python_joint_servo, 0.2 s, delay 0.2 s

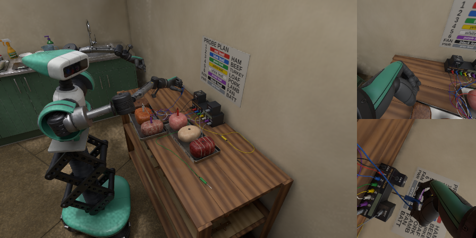R joints 106 -3 -104 61 34 -43 6, 706 134 249, 87 -32 -37, 35 94 0, 1, tips 19 35 106, 22 56 108, 7 46 62, -10 43 55, -22 42 51. L joints 43 118 -25 122 93 -47 84, 467 393 300, 39 -44 -81, -71 -70 4, 0, tips 21 -44 80, 17 -47 124, 6 -43 74, -10 -40 66, -22 -38 60. Torso joints 264. Base. Camera 405 -1110 905, 17 80 -57, 98 -21 0
right.servo_j([1.858, -0.049, -1.813, 1.072, 0.593, -0.755, 0.098])
right.gripper.move(0.001)
right.move_thumb(0.019, 0.035, 0.106)
right.move_index(0.022, 0.056, 0.108)
right.move_middle(0.007, 0.046, 0.062)
right.move_ring(-0.010, 0.043, 0.055)
right.move_little(-0.022, 0.042, 0.051)
left.servo_j([0.744, 2.053, -0.442, 2.127, 1.621, -0.823, 1.472])
left.gripper.move(0.000)
left.move_thumb(0.021, -0.044, 0.080)
left.move_index(0.017, -0.047, 0.124)
left.move_middle(0.006, -0.043, 0.074)
left.move_ring(-0.010, -0.040, 0.066)
left.move_little(-0.022, -0.038, 0.060)
torso.move(0.264)
base.move(0.000, 0.000, 0.000)

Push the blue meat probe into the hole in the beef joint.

right.servo_j([1.857, -0.050, -1.814, 1.069, 0.594, -0.752, 0.096])
right.gripper.move(0.000)
right.move_thumb(0.019, 0.047, 0.100)
right.move_index(0.021, 0.045, 0.101)
right.move_little(-0.021, 0.042, 0.051)
left.servo_j([0.741, 2.051, -0.439, 2.126, 1.620, -0.825, 1.473])
left.move_thumb(0.021, -0.045, 0.080)
left.move_index(0.017, -0.048, 0.125)
left.move_middle(0.007, -0.043, 0.074)
left.move_ring(-0.010, -0.041, 0.067)
base.move(0.027, -0.123, 0.032)
